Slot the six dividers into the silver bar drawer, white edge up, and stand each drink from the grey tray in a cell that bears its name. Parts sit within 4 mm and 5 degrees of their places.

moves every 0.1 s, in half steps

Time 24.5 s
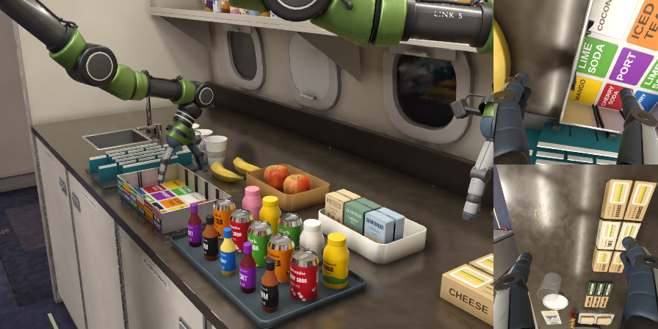C519 R589573426500600500576500566126t500425646i512574647m488574647e517499445 L451633622500600500425500434126t500575645i512426647m488426647e403547580

R490496501 L496498499
R490490501 L496492499e505488505
R492480501e500484502 L496480499e505476505
R492468501e500468502 L496468499e505464505
R492462501e502458502 L496464497e505458505
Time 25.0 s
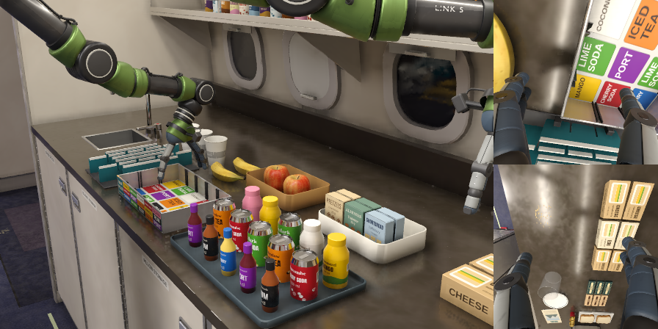C519 R589570426500600500576500566126t500425646i512574647m488574647e517498445 L451630622500600500425500434126t500575645i512426647m488426647e403545580

R490470501e500470502 L494474497e505464505
hold
L496494499
hold
hold
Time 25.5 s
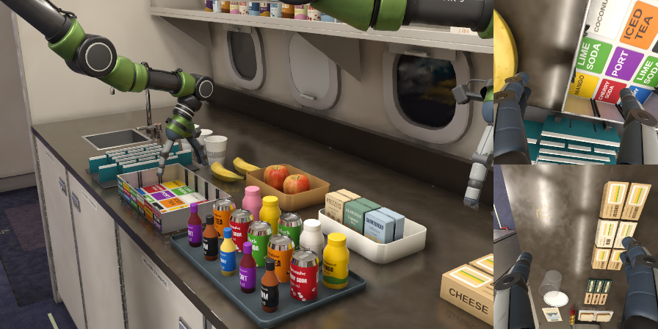C519 R589568426500600500576500566126t500425646i512574647m488574647e517494445 L451628622500600500425500434126t500575645i512426647m488426647e403541580

hold
hold
L503490506503500496500t500493500i500507500m500507500
L514482514507500493500t500488500i500512500m500512500
L530466530512504485500t500488500i500512500m500512500
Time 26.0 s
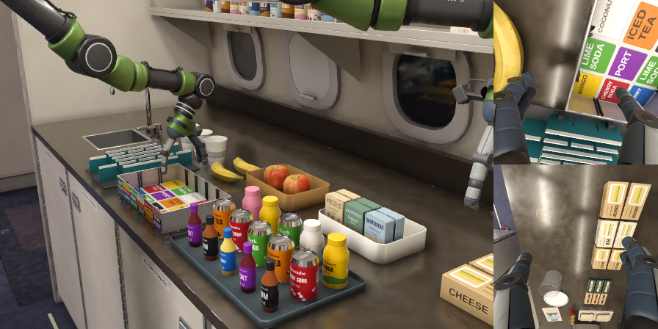C519 R589567426500600500576500566126t500425646i512574647m488574647e517494445 L453626623502600502425503434114t500566646i512435647m488435647e403541580

L541454542517512480500t500489500i500511500m500511500
L540450544519524482500t500489500i500511500m500511500
L529454536518536488500t500489500i500511500m500511500
L515466524515544496500t500489500i500511500m500511500
L502476516510548499500t500489500i500511500m500511500
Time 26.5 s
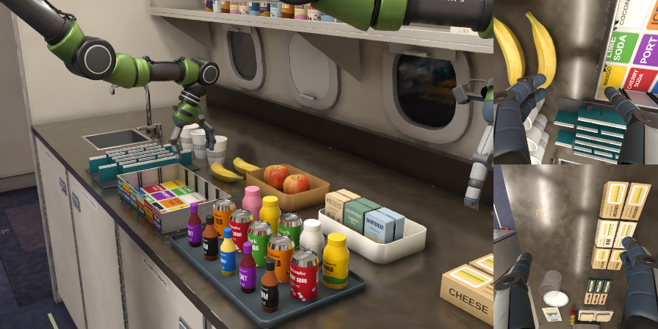C519 R589567426500600500576500566126t500425646i512574647m488574647e517494445 L460618631512599511414516452082t500550646i512451647m488451647e403542579

L492482511508550503500t500489500i500511500m500511500
L491486507507552505500t500489500i500511500m500511500
R490496501 L489486507507552507500t500489500i500512500m500512500
L491488507507552507500t500488500i500512500m500512500
L489488507507552507500t500488500i500512500m500512500
